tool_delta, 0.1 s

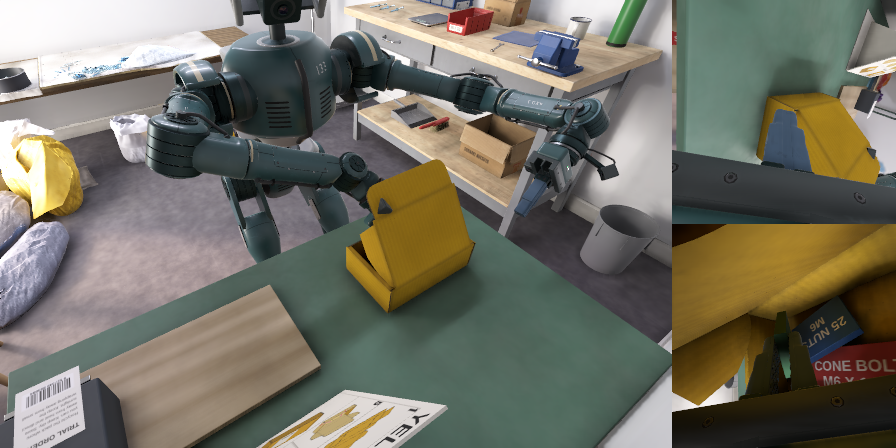R 177 513 527, 76 58 -28, -63 59 -50, 12. L 362 461 552, -56 66 -50, -56 -75 -36, 0. Base. Camera 580, -1 67 74, 100 1 0

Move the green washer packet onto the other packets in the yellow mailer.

R503499476497509503498 L500500500 B500500500
